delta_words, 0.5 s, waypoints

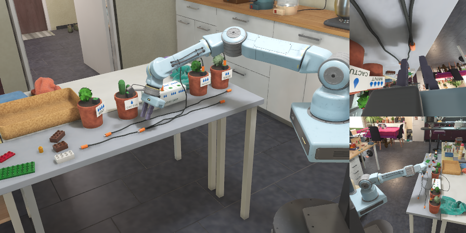R -153 659 1289, -36 88 -31, 66 0 -75, 23. Base. Camera 1484, -2 46 89, 100 4 0

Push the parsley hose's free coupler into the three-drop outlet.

R left 9 down 43 near 19 cw 3 B500500500
